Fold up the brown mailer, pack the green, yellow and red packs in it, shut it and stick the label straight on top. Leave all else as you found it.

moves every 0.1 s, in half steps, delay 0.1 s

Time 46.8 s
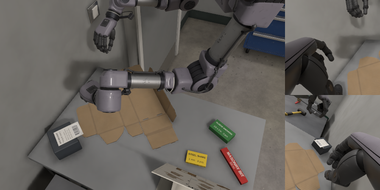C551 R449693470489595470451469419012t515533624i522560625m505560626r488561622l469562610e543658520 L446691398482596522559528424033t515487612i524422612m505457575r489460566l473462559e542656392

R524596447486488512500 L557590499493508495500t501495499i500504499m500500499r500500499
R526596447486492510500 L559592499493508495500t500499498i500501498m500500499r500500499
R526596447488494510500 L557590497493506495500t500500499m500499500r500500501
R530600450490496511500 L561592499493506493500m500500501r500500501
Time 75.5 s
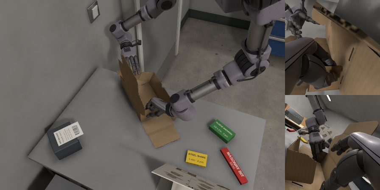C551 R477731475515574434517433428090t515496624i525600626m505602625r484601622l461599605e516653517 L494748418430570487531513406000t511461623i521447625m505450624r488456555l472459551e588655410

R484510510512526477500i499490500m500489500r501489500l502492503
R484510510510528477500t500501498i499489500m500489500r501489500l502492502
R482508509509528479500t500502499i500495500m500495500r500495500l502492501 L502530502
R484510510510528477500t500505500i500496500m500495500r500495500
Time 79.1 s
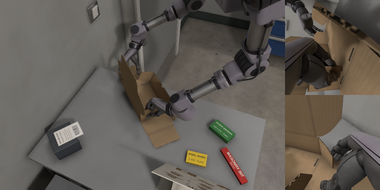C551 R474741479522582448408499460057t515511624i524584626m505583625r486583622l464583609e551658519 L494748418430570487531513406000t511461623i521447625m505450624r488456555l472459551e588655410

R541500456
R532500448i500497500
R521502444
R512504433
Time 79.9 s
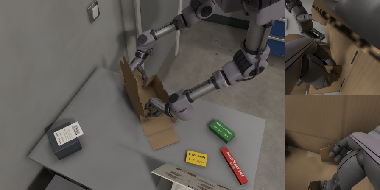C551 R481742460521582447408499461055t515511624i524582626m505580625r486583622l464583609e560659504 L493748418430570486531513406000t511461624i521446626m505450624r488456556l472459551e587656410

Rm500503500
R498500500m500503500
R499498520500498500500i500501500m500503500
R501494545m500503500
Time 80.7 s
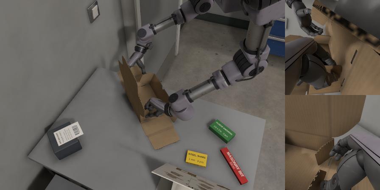C551 R480740472522582447408499461058t515511624i524585625m505583625r486583622l464583609e560658513 L493748418430570486532513406000t512461624i521446626m505450624r488456556l472459551e587656410

R482490566t500499500
R485492560t500498500i500498500
R492494537
R500498516
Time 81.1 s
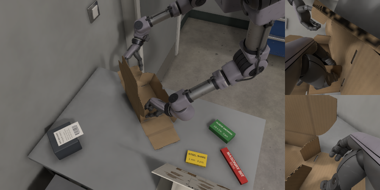C551 R476738484522582447408499461056t515511624i524582625m505583625r486583622l464583609e556656524 L493748418430570486532513406000t512461624i521446626m505450624r488456556l472459551e587656410

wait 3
R504502501
R506502501
R506502501
hold
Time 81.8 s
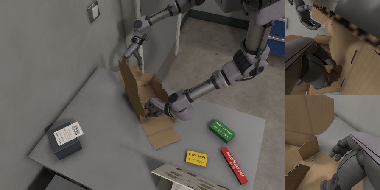C551 R476738485522582447408499461056t515511624i524582625m505583625r486583622l464583609e556655525 L493748418430570486532513406000t512461624i521446626m505450624r488456556l472459551e587656410

hold
R527494520497488508500t500501500i500498500m500498500r500498500l500498500
R551488536496478516500t500505500i500495500m500495500r500495500l501495500
R563492536495474519500t500508500r501492500
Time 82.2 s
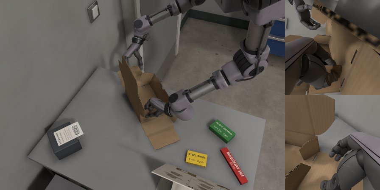C551 R478737486522582447409497458056t515511624i524582625m505582625r486583622l465582609e556654527 L493748418430570486532513406000t512461624i521446626m505450624r488456556l472459551e587656410

R560500517493474521500t500505500i500495500m500495500r500495500l501495500
R556506506490474525500t500504500i500495500m500495500r500495500l501495500
R552510504490476529500t500504500i500495500m500495500r500496500l501495500
R542510502491482531500t500505500i500498500m500499500
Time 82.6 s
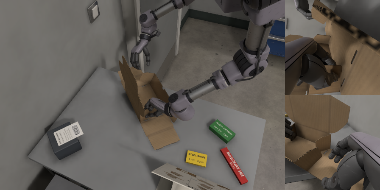C551 R490737490518583447421481442043t515518624i523576625m505576625r487576622l466576609e560650536 L493748418430570486532513406000t511461624i521446626m505450624r488456556l472459551e587656410

R536512501493486531500t501517497i499492499m500496499l500499500
R530516501493488533500t500501500i500499500m500499500
R524518502495492536500
R516518500497496536500
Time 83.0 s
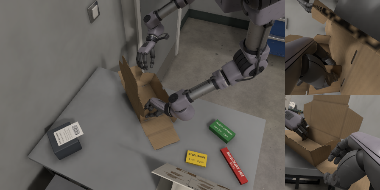C551 R497739490505583444435460435027t516529623i522569625m505572625r487572622l466573609e561649537 L493748418430570486532513406000t511461624i521446626m505450624r488456556l472459551e587656410

R514522500498498538500
R506524501500502538500
R500530500502504537500
R494544489505504533500
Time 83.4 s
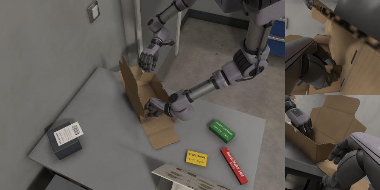C551 R498743489483580443449443436035t515522624i523572625m505572625r487572622l466573609e558651534 L493748418430570486532513406000t511461624i521446626m505450624r488456556l472459551e587656410

R486552476504506529500
R472536473504504517500
R459514478
R454504483
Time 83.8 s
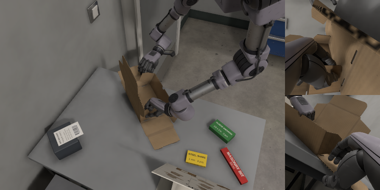C551 R493751485465576445459435436035t515522624i523572625m505572625r487572622l466573609e545656525 L493748418430570486532513406000t512461624i521446626m505450624r488456556l472459551e587656410

R454502483
R471490492500500500500
R488472498t499499500i500502500m500501500r500502500l500501500
R502464498t499498500i500503500m500503500r500503500l499503500
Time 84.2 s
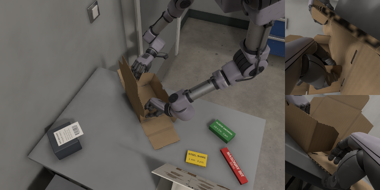C551 R484751482465576446459435436038t516520625i523572625m505572625r487572622l466573609e540657522 L493748418430570486532513406000t512461624i521446626m505450624r488456556l472459551e587656410

R501460494t499499500i500502500m500502500r500502500l500502500
R503460490500492500500t499497499i500504500m500504500r500504500l499504500
R506462487500482500500t499500499i500502500m500502500r500502500l500502500
R503466480500478500500t498497499i500505500m500505500r500505500l499504500
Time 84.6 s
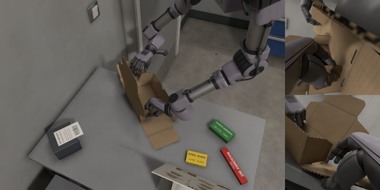C551 R484743480466576445460435435044t516516625i523575625m505575625r487575622l466576609e551655527 L493748418430570486532513406000t511461624i521446626m505450624r488456556l472459551e587656410

R502468476502478500500t499500500i500502500m500502500r500502500l500502500
R496464487505482497500t499497500i500505500m500505500r500505500l499505500
R490454500509484495500t500496500i501506500m500506500r499506500l499506500
R488452510513486494500t500496500m500505500l499504500
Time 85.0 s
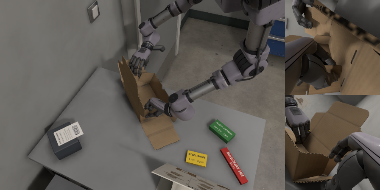C551 R484736476475577442470436429053t514511624i523579625m505579625r486579622l465580609e554654528 L493748418430570486532513406000t512461624i521446626m505450624r488456556l472459551e587656410

R491452509515484494500l500502500
R495448491513480496500
R501442468510474498500
R508452447509472497500t501502501
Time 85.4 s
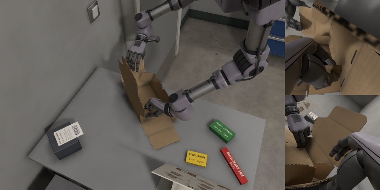C551 R481725476484583447477444420063t514506624i524584625m505584625r486584622l464584609e557652532 L493748418430570486532513406000t511461624i521446626m505450624r488456556l472459551e587656410

R516470436509472497500
R520490432510476500500t501504501
R522504437510480500500t501504500
R517506458506488499500t501505500
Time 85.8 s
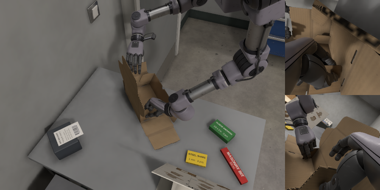C551 R484718464495587451493451413063t515506625i524584625m505584625r486585622l464584609e558656522 L493748418430570486532513406000t511461624i521446626m505450624r488456556l472459551e587656410

R507504483t501501500i500498500m500499500r500499500l500499500
R494500523496502499500t501506500r500496500l501496500
R485494556494506499500t500509501i500496500m500498500r501494500l501495500
R478492580494510499500t500510500i500496500m500498500r501494500l501495500
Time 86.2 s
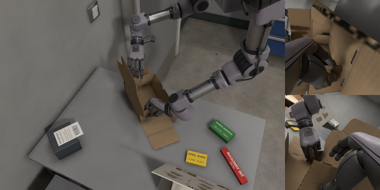C551 R485719460498588453497453412065t515503624i524583625m505584625r486584622l464583610e557657517 L493748418430570486531513406000t511461624i521446626m505450624r488456556l472459551e587656410

R477492582494510499500t500508500i500495500m500496500r500495500l501496500
R478496578492504501500t501507500i500495500m500496500r500496500l501496500
R478500576488498500500t500508499i500494499m500494499r500495500l501496500
R479504574488496500500t500501500i500501500m500499500r500503500l499503500
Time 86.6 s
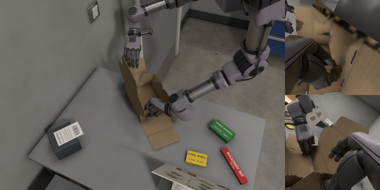C551 R480717476495586449492449414051t515513625i523578625m505580625r487577622l466577610e552652533 L493748418430570486531513406000t511461624i521446626m505450624r488456556l472459551e587656410

R479504574488496500500m500501500
R481506572488496500500
R481504570488496500500i500502500
R488502549492496501500
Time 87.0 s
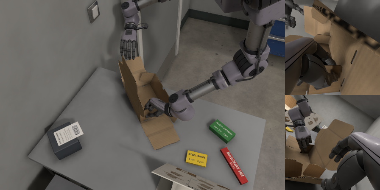C551 R475717490496581441495441419049t515515624i523578625m505579625r486579622l465580610e541648542 L493748418430570486531513406000t511461624i521446626m505450624r488456556l472459551e587656410

hold
hold
hold
R504502503
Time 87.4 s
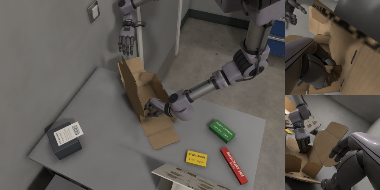C551 R473717496497578438497438422050t515514625i523579625m505579625r486579622l465580610e536647543 L493748418430570486531513406000t511461624i521446626m505450624r488456556l472459551e587656410

Rt500497500i500503501m500501500r500499500
Rt500490501i501510502m500507501r501488496l501495500
Rt500481500i502520500m500517501r502470480l505477493
Rt500477498i502520498m500523500r502464460l508459474
Rt500483498i501513498m500520499r501474451l506465457
Rt500490498i501507499l503482461
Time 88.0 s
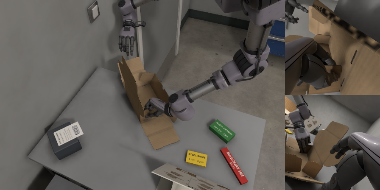C551 R473717496497578438497438422084t515497625i525598626m505595626r489550602l470555602e536647543 L493748418430570486531513406000t511461624i521446626m505450624r488456556l472459551e587656410

Ri500504499l500497478
Rr500500495l500501491
Rl500500495
hold
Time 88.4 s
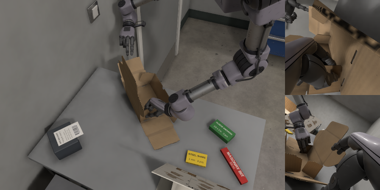C551 R473717496497578438497438422096t515488623i526605624m505606625r489540567l473537563e536647543 L493748418430570486531513406000t511461624i521446626m505450624r488456556l472459551e587656410

hold
hold
hold
R501506508500504500500t500506501i500496501m500499500
R500512512502506500500t500509501i499491501m500495500
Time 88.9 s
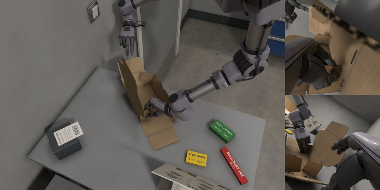C551 R473717496497578438497438422096t515488623i526606624m505606625r489540566l473537560e536647543 L493748418430570486531513406000t511461624i521446626m505450624r488456556l472459551e587656410

R502516516502506500500t500512501i499488501m500492500
R502516516502506500500t500511500i499488500m500490500
R500516516502506498500t500511500i499489500m500489500
R500514516502506498500t500511500i499490500m500489500
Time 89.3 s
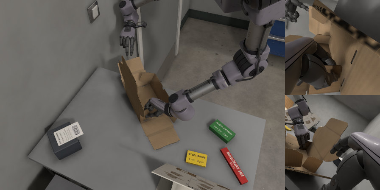C551 R472720499494579439493439421078t515502624i525592625m505597625r489540566l473537560e536647543 L493748418430570486531513406000t511461624i521446626m505450624r488456556l472459551e587656410

R500514516500506500500m500489500
R502514516500506500500t500507500i499494500m500489500
R500516514502506500500t500505500i500495500m500495500
R502516516502508500500m500495500
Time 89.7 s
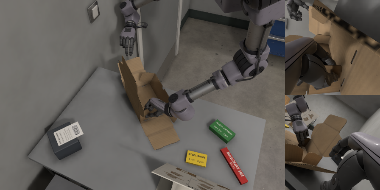C551 R471723502492579440489439421056t515511624i524582625m505583625r489540566l473537560e534647543 L493748418430570486531513406000t511461624i521446626m505450624r488456556l472459551e587656410

R502516516502508500500t500504500m500498500
R502516516502506498500t501513499i500494500m500493499r500500498l500501498
R500514514502506498500t500500501i500499500m500498500r500500499l500501500
R500514516502506500500t500497500i500501500r500500501
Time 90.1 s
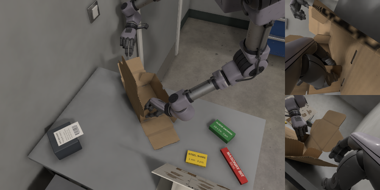C551 R471727505489580441485440421043t516520624i523577625m505578625r489540565l473538559e533647542 L493748418430570486531513406000t511461624i521446626m505450624r488456556l472459551e587656410

R502516516502506500500r500500501l500500501
R500518514502506500500m500501500
R503536505
R507550495
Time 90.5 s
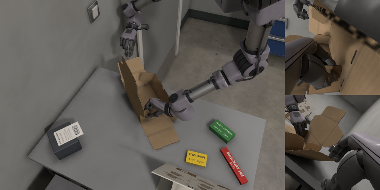C551 R470730508486581443482441421050t515514624i523579625m505579625r489540566l473538559e531647542 L493748418430570486531513406000t511461624i521446626m505450624r488456556l472459551e587656410

R510528477498498500500
R515494468496494499500
R520476459494490499500
R520472450492484501500
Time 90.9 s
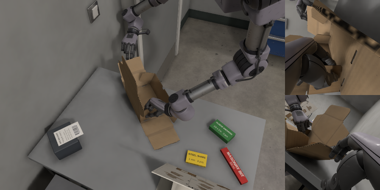C551 R472734502487579440484439422050t515514624i523579625m505579625r489540566l473538559e528649537 L493748418430570486531513406000t511461624i521446626m505450624r488456556l472459551e587656410

R519474444492478501500
R519480444492474501500
R518488448492476501500
R515494456494482499500
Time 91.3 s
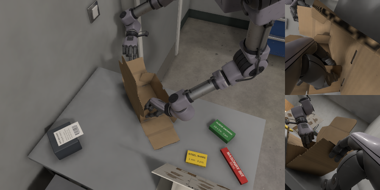C551 R476729490497576435497434425050t515514624i523579625m505579625r489540566l473538559e531652534 L493748418430570486531513406000t511461624i521446626m505450624r488456556l472459551e587656410

R514498460498486500500
R514498462500486500500
R517498456504488501500
R520496450508488499500
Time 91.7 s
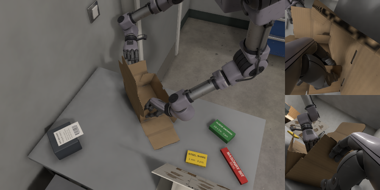C551 R478728481504575434505433426050t515514624i523579625m505579625r489540566l473538559e531654528 L493748418430570486531513406000t511461624i521446626m505450624r488456556l472459551e587656410

R524496447512490500500
R522496451512492502500
R515498468i500503501
R508500485502498500500i501507501
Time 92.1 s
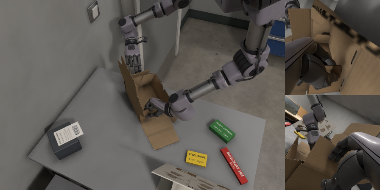C551 R482727471507579440511439421048t515514624i523575625m505579625r489540566l473538559e537656523 L493748418430570486531513406000t511461624i521446626m505450624r488456556l472459551e587656410

hold
Ri501507501
hold
R505504497502500500500t500501500i501507501 L509528505503504492500
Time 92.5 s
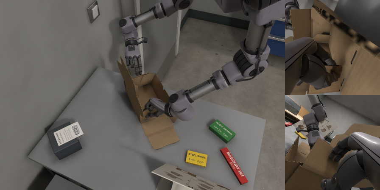C551 R482727470508580440511440421049t515514624i523577625m505579625r489540566l473538559e538657522 L493748418430570486531513406000t511461624i521446625m505450624r488456556l472459551e587656410

R514518478514494502500 L504518503506504489500
R520530459524488504500 L498508502506504485500
R517524466518492503500 L496506501506504487500
R506510489510496502500t500502500i500501499m500498500
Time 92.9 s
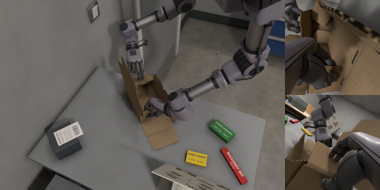C551 R485731465509585449517448416051t515515624i524582626m505579625r489540566l473538559e540658516 L493747417434574488531512406000t512461624i521446625m505450624r488456556l472459551e587656410

R502510498516498502500i500497499
R503514494524498504500
R503518492527498506500i500499500m500500501
R503520492529498507500t500506500i500498500m500498501r500500499l500500499
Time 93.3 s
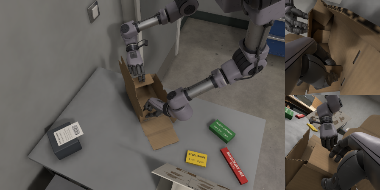C551 R485732464508591459519458411047t515516624i523580625m505577624r489540566l473538559e542659512 L493747417435575488531512406000t512461624i521446625m505450624r488456556l472459551e586656411

R505524493531498507500t500513498i500495500m500496501r500500497l500500497
R505530491534498505500t501520496i499491499m500492500
R505538493533498507500t502530491i499485498m500487498r500500497
R503546494531496507500t503534488i499482498m500485498r500500497l500500498
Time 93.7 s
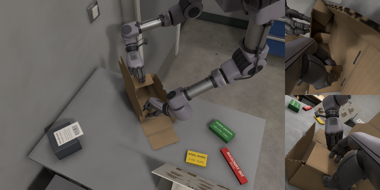C551 R485731463506597475523474406041t515521624i523579624m505575622r489540563l473538557e547660505 L493747418435575488531512406000t512461624i521446625m505450624r488456556l472459551e586655411

R503554496531498507500t503531490i499484499m500487499l500500498
R502500498500500500500i499483500m500487499r500500497l500500498 L502500498500500500500
Rr500501497l500500498
Rt503529490i499484498m500491499l500501498
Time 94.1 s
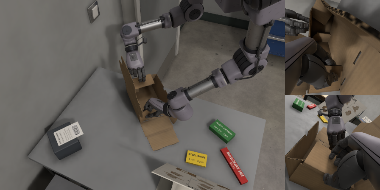C551 R485730463507597477526476406017t516534621i523569623m505564621r489540560l473538555e547660502 L493747417434574487532511406000t512461624i521447625m505450624r488457556l472459551e587655411

Rt501515496i499492499m500496501r500501498l500501498
Rt500509498i500497500m500500502r500501498
Rt499503500i500501501m500504502r500501499
R501512492t499497501i500504501m500507502r500501501
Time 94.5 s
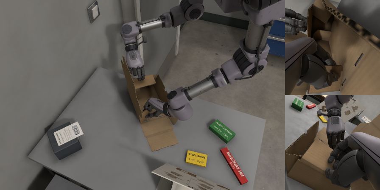C551 R485730463505598480525479405010t517537621i522564623m505560622r488542557l473539552e548660503 L493747417435574487532512406000t512461624i521446625m505450624r488457556l472459551e587655411

Rt499495502i501506502m500507502r500500502l500500501
hold
R509510495502504500500t498494501m500504501r500499502l500500502 L499502504502502498500
R517508496502510500500t498490502i501507502m500504501r500499505l500499504 L499500504503502496500
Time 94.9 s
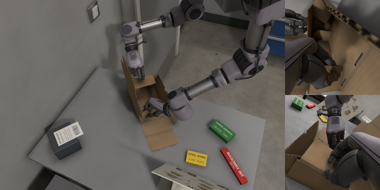C551 R485729463505598480525479405015t517535622i522564623m505566624r488542559l473539553e548660502 L493747417435574487532512406000t512461624i521446625m505450624r488457556l472459551e587655411

R522504499502514500500t498487502i501508502m500505501r500499506l500499506
R526504504502516500500t500492502i500504502m500501501r500499505
R519506507496512497500t500490502i501506501m500503501r500499503
R511510508489510494500t501487501i501509500m500506500
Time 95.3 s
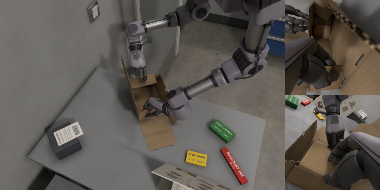C551 R488729463503598481515481403028t514526624i522569625m505570625r489540565l473538559e554660502 L493746417435575488532512406000t512460623i521447625m505449625r488457556l472459551e587655411

R507514509485506494500t502482501i501514500m500510500
R509518509483506493500t502476500i502517499m500511500
R511520510481506491500t503473500i502516499m500509500 Li498520491m500518489
R513524510481506491500t503472499i501509499
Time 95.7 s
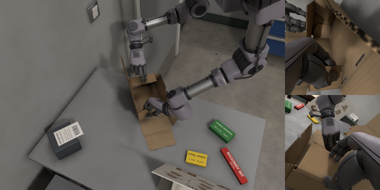C551 R488728463505596471510470405047t513521623i524586625m505581625r489540566l473538559e554659508 L493746417435575488532512406000t512460623i521447625m505449624r488457556l472459551e587655411

R515528510481506489500t504472499i500499500m500504500
R517534507479506489500t505474499i499494501
R522536503477506488500t505495502i500496501m500499500
R517528496475508490500t504521503i500496501m500495500r500501499l500500499
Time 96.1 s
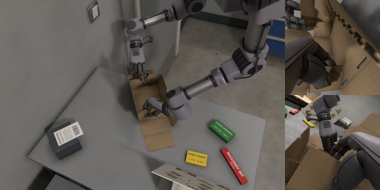C551 R489730466508592462505461408083t513488621i524587625m505586625r489540566l473538559e552658514 L492746417435575487532512406000t512461624i521447626m505450625r488457556l472459551e587655411

R509516495481506493500t501529503i500497500r500501498l500500498
Rr500500497
Rt501523501i500499500r500500498l500500498
hold
